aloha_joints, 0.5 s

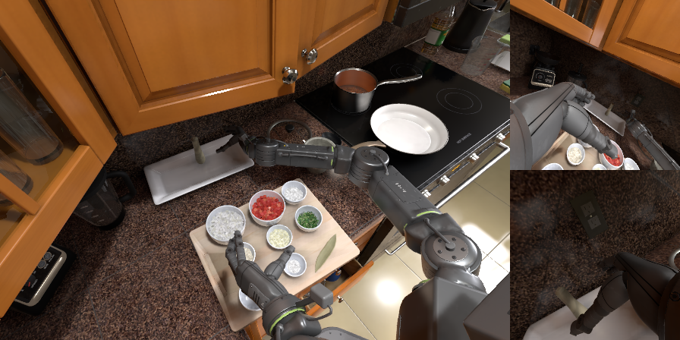R joints 67 58 -66 73 15 -41 145, 727 -468 1053, 90 24 -37, 25 -97 0, 81, tips 13 -17 100, 17 94 102, 3 96 102, -11 96 99, -23 94 82. L joints 87 26 -54 132 46 -79 129, 421 -76 1270, 16 -90 -40, -99 -14 -8, 81, tips 13 10 103, 18 -89 104, 3 -89 105, -11 -90 102, -24 -88 86. Torso joints 718. Camera 340 115 1752, 26 -56 -79, -93 -37 -4
[1.514, 0.452, -0.941, 2.301, 0.807, -1.386, 2.258, 1.00, 0.013, 0.010, 0.103, 0.018, -0.089, 0.104, 0.003, -0.089, 0.105, -0.011, -0.090, 0.102, -0.024, -0.088, 0.086, 1.170, 1.005, -1.160, 1.281, 0.254, -0.713, 2.536, 1.00, 0.013, -0.017, 0.100, 0.017, 0.094, 0.102, 0.003, 0.096, 0.102, -0.011, 0.096, 0.099, -0.023, 0.094, 0.082, 0.718]

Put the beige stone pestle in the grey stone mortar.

[1.522, 0.448, -0.937, 2.294, 0.814, -1.388, 2.256, 1.00, 0.013, 0.010, 0.103, 0.018, -0.089, 0.104, 0.003, -0.089, 0.105, -0.011, -0.090, 0.102, -0.024, -0.088, 0.086, 1.175, 1.006, -1.159, 1.284, 0.262, -0.718, 2.527, 1.00, 0.012, -0.017, 0.100, 0.018, 0.098, 0.099, 0.003, 0.096, 0.101, -0.011, 0.096, 0.099, -0.024, 0.094, 0.082, 0.712]
